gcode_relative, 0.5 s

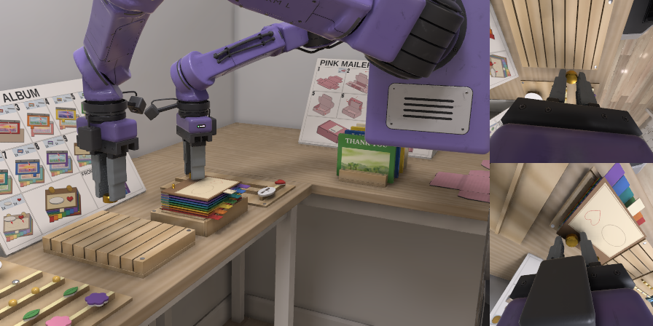R 531 -96 57, 0 0 -100, -71 70 0, 34. L 536 207 102, 0 0 -100, -97 23 0, 23. Base. Camera -8 974 400, 35 -90 -26, -93 -37 1

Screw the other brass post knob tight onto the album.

T1 G91 G1 X-0.6 Y-0.6 Z-0.2 A0.0 B0.0 C-24.3 S18.7
T2 G91 G1 X0.0 Y0.0 Z0.0 A0.0 B0.0 C0.0 S0.0
